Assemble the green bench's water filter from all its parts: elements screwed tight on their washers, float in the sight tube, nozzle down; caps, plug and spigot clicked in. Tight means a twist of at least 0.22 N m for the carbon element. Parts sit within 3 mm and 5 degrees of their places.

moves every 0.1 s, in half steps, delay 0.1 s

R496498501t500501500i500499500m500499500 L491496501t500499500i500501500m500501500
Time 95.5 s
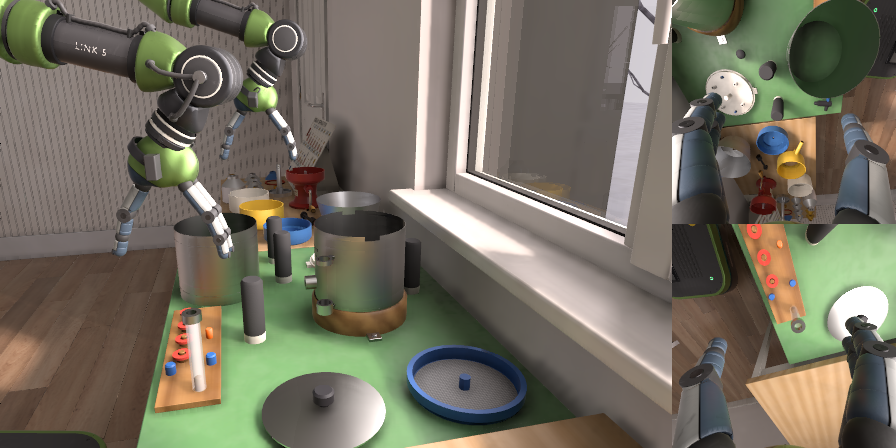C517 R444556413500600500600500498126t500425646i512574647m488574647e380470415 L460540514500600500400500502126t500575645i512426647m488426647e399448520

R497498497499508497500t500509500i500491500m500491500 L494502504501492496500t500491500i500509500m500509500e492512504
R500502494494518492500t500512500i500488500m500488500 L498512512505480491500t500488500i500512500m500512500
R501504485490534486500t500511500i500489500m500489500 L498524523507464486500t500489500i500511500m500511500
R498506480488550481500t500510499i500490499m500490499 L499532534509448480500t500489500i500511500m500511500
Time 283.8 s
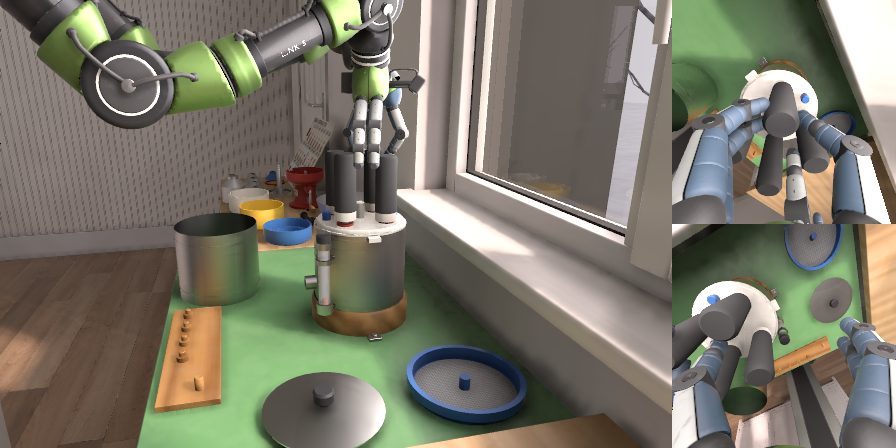C517 R515533450498599486486486402126t500425644i512568647m488568647e436503410 L520537481499600500588501453028t500521644i512476646m488476646e421502494

R554498504t500505502
R553498482t500507503
R545498467t500506502
R531498454t500505502
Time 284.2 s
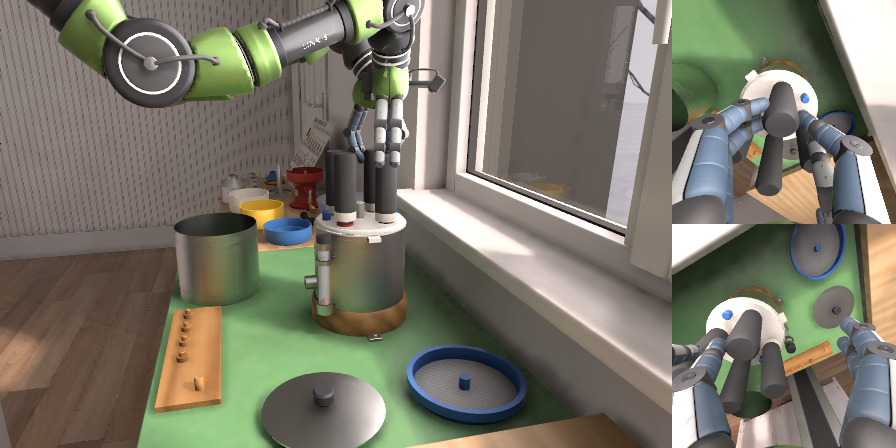C517 R524533450498599486486486402125t500426644i512568647m488568647e444496412 L520537481499600500588501453028t500521644i512476646m488476646e420502494

R513498445t500507502
R489500447
R467500455t500508502
R450500474t500507502
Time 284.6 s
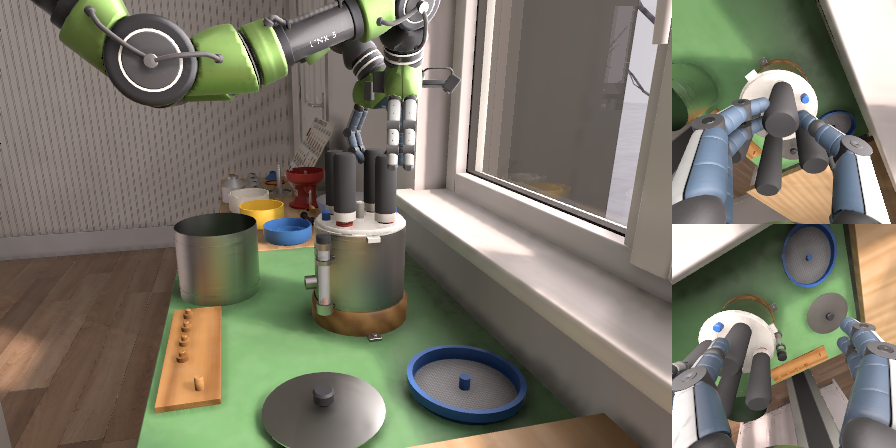C517 R526532443498599487485486402121t500429645i512568647m488568647e444496409 L520537480499600500588501453028t500521644i512476646m488476646e420502494

R439500493
R434502519
R443500537t500498499
R461500550t500495499
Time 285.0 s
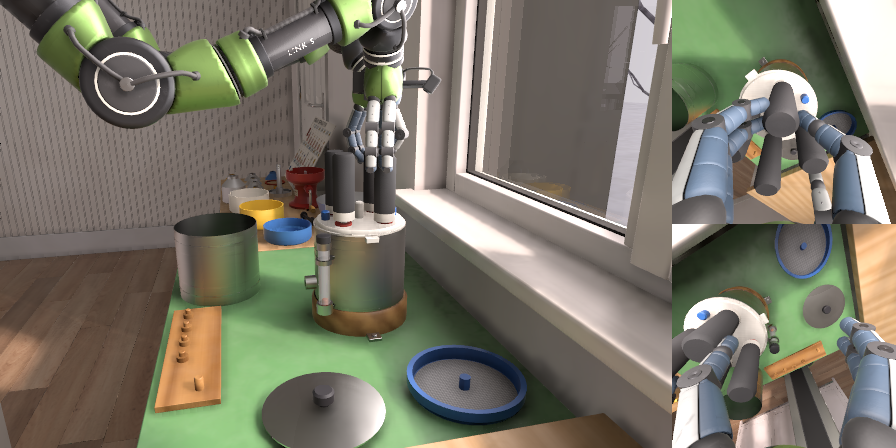C517 R516532442499599486485486402111t500440648i512568647m488568647e437503407 L520537480499600500588501453028t500521644i512476646m488476646e420502494

R480500557t500491498
R507498553t500489497
R527498543t500489497
R547498523t500491497
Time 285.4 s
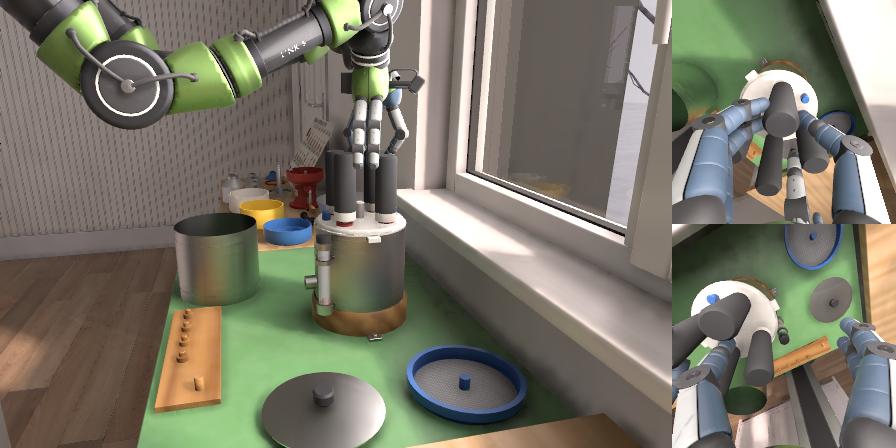C517 R515533450498599486486486402117t500434646i512568647m488568647e436503410 L520537481499600500588501453028t500521644i512476646m488476646e421502494

R556498505
R555500481 Lt500477491
R548500466t500501500
R532498452
